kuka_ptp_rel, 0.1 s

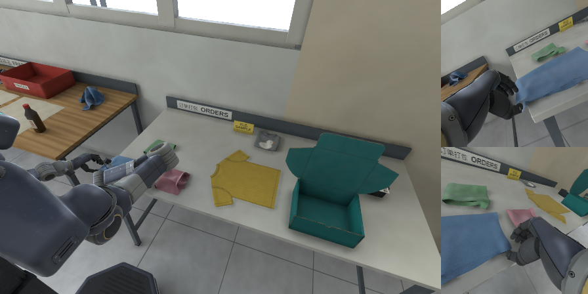R joints 1 83 -121 100 41 -97 161, 453 -29 26, 33 10 -94, 69 -70 17, 27, tips 15 25 125, 21 68 125, 4 67 125, -12 68 122, -28 70 109. L joints 107 51 -122 112 20 -19 38, 459 248 28, 42 -26 -87, -90 0 -43, 28, tips 15 -25 124, 21 -68 125, 4 -68 126, -12 -68 122, -28 -70 109. Torso joints 546. Base. Camera -120 -608 923, 72 23 -66, 33 -94 4

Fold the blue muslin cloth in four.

R: PTP_REL {A1 0.80, A2 0.44, A3 0.11, A4 1.36, A5 0.03, A6 -0.48, A7 0.14}
R: GRIP(27.5)
L: PTP_REL {A1 0.22, A2 1.22, A3 -0.04, A4 0.27, A5 0.73, A6 0.59, A7 0.18}
